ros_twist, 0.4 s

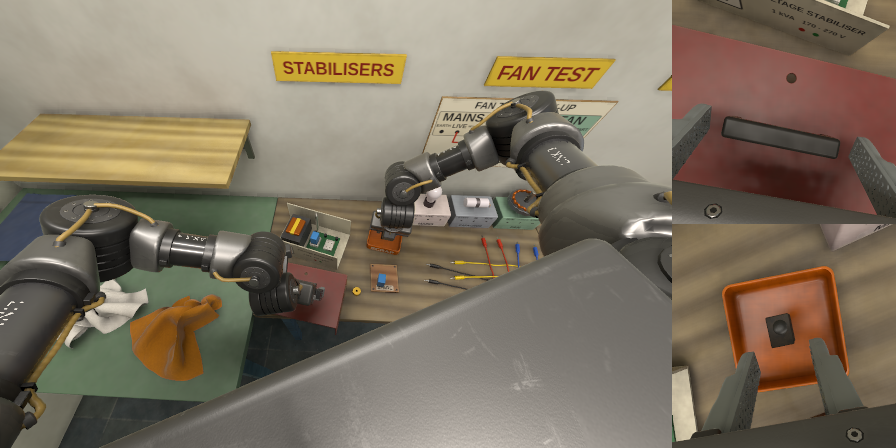R 468 -339 82, 28 -19 -94, -57 -82 0, 40. L 382 -28 121, 34 -23 -91, -56 -83 0, 110. Base. Head -22 56. Camera 116 -27 792, 51 -20 -83, -37 -93 0

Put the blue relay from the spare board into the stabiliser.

right_twist: {linear: {x: -0.171, y: 0.106, z: 0.039}, angular: {x: 0.00, y: 0.02, z: 0.07}}
right_gripper: {position: 0.040}
left_twist: {linear: {x: 0.000, y: 0.001, z: -0.026}, angular: {x: 0.00, y: 0.00, z: 0.00}}
left_gripper: {position: 0.110}
cmd_vel: {linear: {x: 0.000, y: 0.000}, angular: {z: 0.000}}
head: {pan: 0.00, tilt: 0.00}
